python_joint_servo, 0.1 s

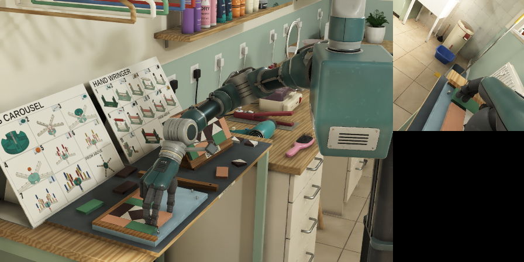R joints 58 46 -82 109 71 -37 -11, 464 8 929, 5 15 -99, 34 93 16, 79, tips 15 -1 124, 23 93 126, 7 93 125, -10 40 64, -21 39 58. Torso joints 787. Base. Camera 245 1249 1609, 10 -93 -34, -99 -11 1
arm.servo_j([1.005, 0.801, -1.433, 1.907, 1.244, -0.651, -0.188])
arm.gripper.move(0.079)
arm.move_thumb(0.015, -0.001, 0.124)
arm.move_index(0.023, 0.093, 0.126)
arm.move_middle(0.007, 0.093, 0.125)
arm.move_ring(-0.010, 0.040, 0.064)
arm.move_little(-0.021, 0.039, 0.058)
torso.move(0.787)
base.move(0.000, 0.000, 0.000)

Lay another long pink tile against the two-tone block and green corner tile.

arm.servo_j([1.015, 0.777, -1.442, 1.892, 1.230, -0.650, -0.170])
arm.move_thumb(0.015, 0.000, 0.124)
arm.move_middle(0.007, 0.094, 0.125)
arm.move_ring(-0.010, 0.040, 0.065)
base.move(0.000, 0.000, 0.001)
